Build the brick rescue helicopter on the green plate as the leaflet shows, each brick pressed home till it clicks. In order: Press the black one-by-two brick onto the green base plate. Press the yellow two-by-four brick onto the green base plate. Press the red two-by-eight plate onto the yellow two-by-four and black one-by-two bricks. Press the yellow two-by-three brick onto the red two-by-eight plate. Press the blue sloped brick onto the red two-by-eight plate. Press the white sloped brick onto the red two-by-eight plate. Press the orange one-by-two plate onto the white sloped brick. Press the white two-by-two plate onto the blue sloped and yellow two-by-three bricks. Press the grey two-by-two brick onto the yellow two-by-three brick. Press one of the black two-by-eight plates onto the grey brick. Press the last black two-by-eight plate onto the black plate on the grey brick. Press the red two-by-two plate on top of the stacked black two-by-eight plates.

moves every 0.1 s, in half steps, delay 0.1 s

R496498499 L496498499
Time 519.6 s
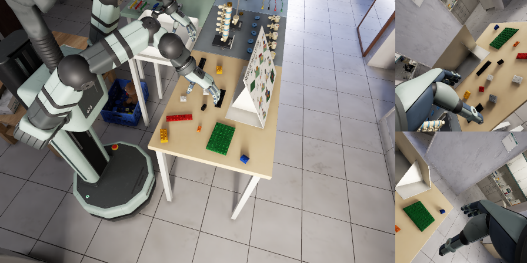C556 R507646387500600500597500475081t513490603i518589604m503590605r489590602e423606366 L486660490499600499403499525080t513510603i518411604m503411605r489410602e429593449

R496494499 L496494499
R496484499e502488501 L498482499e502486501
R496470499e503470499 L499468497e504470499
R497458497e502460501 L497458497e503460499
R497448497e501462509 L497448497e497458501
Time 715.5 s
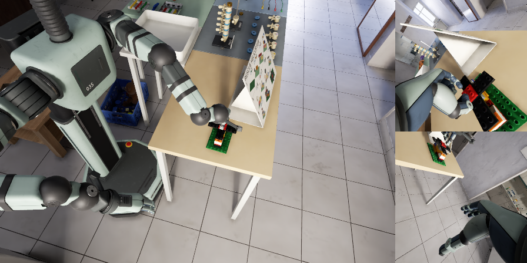C556 R455690305501600500598499518081t513490603i518589604m503590605r489590602e367620290 L532702401500600500466500406008t515476590i515446591m506464561r491466555e475617409

L498484559500550500500t499509500i499491500
L494488564500554500500t499511500i499489500
L492488565500554500500t499509501i499491500
L494490566501554503500t499506500
L494492564501554503500
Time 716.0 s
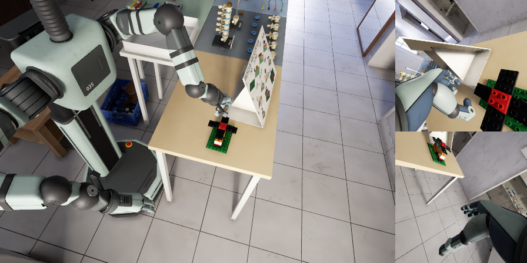C556 R456690305500600500598500518081t513490603i518589604m503590605r489590602e367620290 L531698416501600500426500433026t513487591i513434591m506464562r491466555e479595428

L496492564500556500500
L496492564500556500500
L494492564499554502500
L494490564499554502500
L494490564499556502500
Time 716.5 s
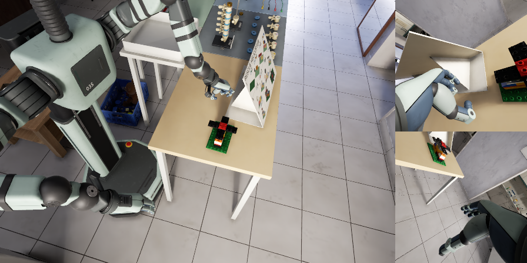C556 R456690305500600500598500518081t513490603i518589604m503590605r489590602e367620290 L530696433500600500402500479029t513489591i513432591m506464562r491466555e480585451

L494492564500556500500
L497492563500554500500
L497490563500556500500
L496490560500556500500
L496490560500556500500
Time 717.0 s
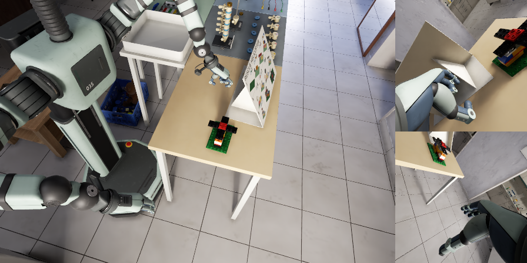C556 R456690305500600500598500518081t513490603i518589604m503590605r489590602e367620290 L530693450500600500405500530029t513489591i513432591m506464562r491466555e475583481

L496490560500556500500
L494490557500554500500
L495490551500548500500
L496492541500538500500
L497494527500524500500
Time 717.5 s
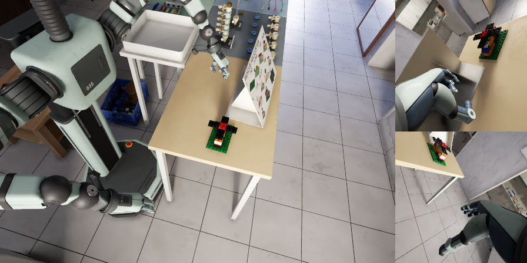C556 R456690305500600500598500518081t513490603i518589604m503590605r489590602e367620290 L529691465500600499429500571029t513489591i513432591m506464562r491466555e471587494

L498498512
hold
hold
hold
hold
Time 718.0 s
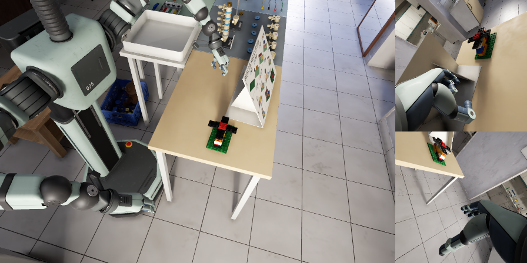C556 R456690305500600500598500518081t513490603i518589604m503590605r489590602e367620290 L529690468500600500434500575029t513489591i513432591m506464562r491466555e471587495

hold
L498498499
L497498497
hold
hold
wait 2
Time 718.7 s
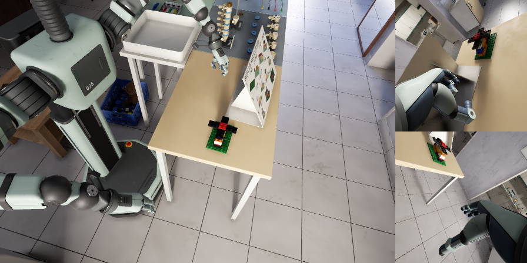C556 R456690305500600500598500518081t513490603i518589604m503590605r489590602e367620290 L529690467500600500434500575029t513489591i513432591m506464562r491466555e471587494

hold
hold
hold
hold
hold
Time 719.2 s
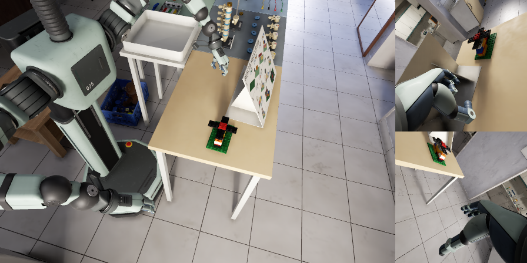C556 R456690305500600500598500518081t513490603i518589604m503590605r489590602e367620290 L529690467500600500434500575029t513489591i513432591m506464562r491466555e471587494

hold
hold
hold
hold
hold
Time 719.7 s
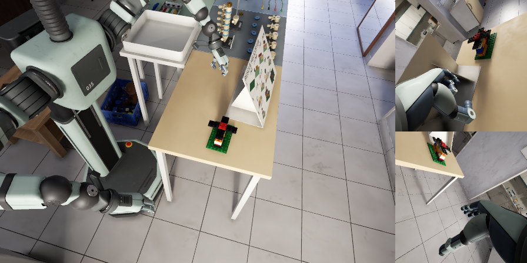C556 R456690305500600500598500518081t513490603i518589604m503590605r489590602e367620290 L529690467500600500434500575029t513489591i513432591m506464562r491466555e471587494

done
